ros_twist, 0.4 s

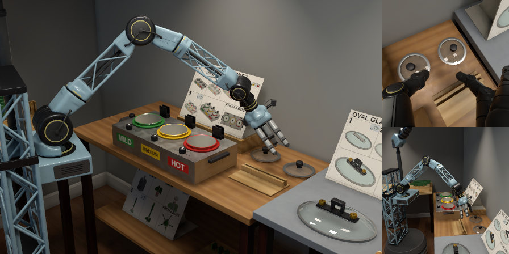R 923 -245 152, 50 -15 -86, -23 -97 3, 63, tips 0 -50 176, 30 125 157, 0 36 178, -30 125 157. Base. Camera -287 -1910 1066, 41 82 -39, 90 -44 0

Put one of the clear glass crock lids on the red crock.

twist: {linear: {x: 0.164, y: -0.104, z: -0.080}, angular: {x: -0.05, y: 0.00, z: -0.13}}
gripper: {position: 0.040}
thumb: {thumb_x: 0.000, thumb_y: 0.022, thumb_z: -0.005}
index: {index_x: 0.000, index_y: -0.007, index_z: 0.005}
middle: {middle_x: 0.000, middle_y: -0.029, middle_z: -0.008}
ring: {ring_x: 0.000, ring_y: -0.005, ring_z: 0.004}
cmd_vel: {linear: {x: 0.000, y: 0.000}, angular: {z: 0.000}}
